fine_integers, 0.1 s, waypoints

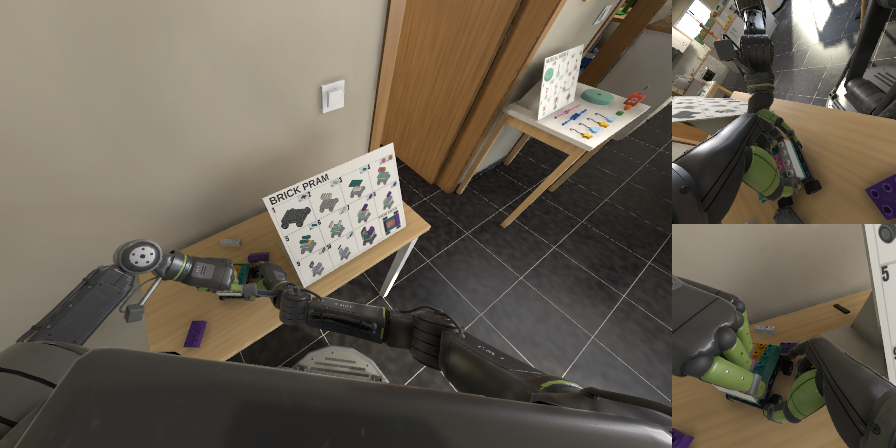R 315 279 792, -9 72 -68, 99 12 1, 50, tips 17 4 124, 16 94 126, 7 44 65, -10 42 59, -22 41 53. L 272 316 836, 10 2 -100, -11 99 1, 39, tips 15 -8 124, 15 -80 125, 6 -45 62, -10 -43 56, -22 -42 51. Base. Camera 91 9 1425, 59 7 -80, 11 -99 0
31497,27947,79212,-16142,-18315,-7042,5017,1729,409,12436,1608,9445,12563,661,4409,6544,-1040,4153,5877,-2177,4100,5339,27231,31602,83643,-1596,30385,160,3942,1461,-802,12406,1471,-7994,12489,644,-4493,6225,-1019,-4320,5601,-2186,-4159,5069,0,0,0

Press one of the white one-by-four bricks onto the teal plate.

31404,27862,78720,-16057,-18471,-6960,3518,1230,713,12435,1603,8837,12562,661,4408,6644,-1063,4161,5843,-2119,4078,5391,27066,31661,82817,-1565,30475,167,2405,1735,-4306,11807,1780,-5054,11840,642,-4495,6215,-1054,-4272,5588,-2113,-4067,5139,-8,-2,4
